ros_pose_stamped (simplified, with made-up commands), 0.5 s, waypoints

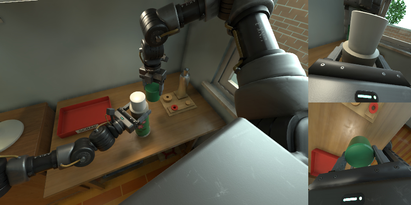R 492 -274 235, -1 0 -100, -86 -50 1, 73. L 449 -184 208, 26 -97 1, -97 -26 0, 83. Base. Camera 114 -41 660, 55 -35 -76, -54 -84 0
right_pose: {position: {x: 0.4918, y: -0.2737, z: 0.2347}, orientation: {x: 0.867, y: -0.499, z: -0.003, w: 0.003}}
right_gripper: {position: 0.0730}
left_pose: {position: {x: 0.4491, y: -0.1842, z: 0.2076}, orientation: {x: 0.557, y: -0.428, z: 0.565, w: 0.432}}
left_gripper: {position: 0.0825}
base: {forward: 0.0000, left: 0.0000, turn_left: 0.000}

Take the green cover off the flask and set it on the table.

right_pose: {position: {x: 0.5705, y: -0.2542, z: 0.1390}, orientation: {x: 0.867, y: -0.499, z: -0.001, w: 0.001}}
right_gripper: {position: 0.0630}
left_pose: {position: {x: 0.4487, y: -0.1836, z: 0.1984}, orientation: {x: 0.559, y: -0.430, z: 0.563, w: 0.431}}
left_gripper: {position: 0.0726}
base: {forward: 0.0001, left: 0.0000, turn_left: 0.000}
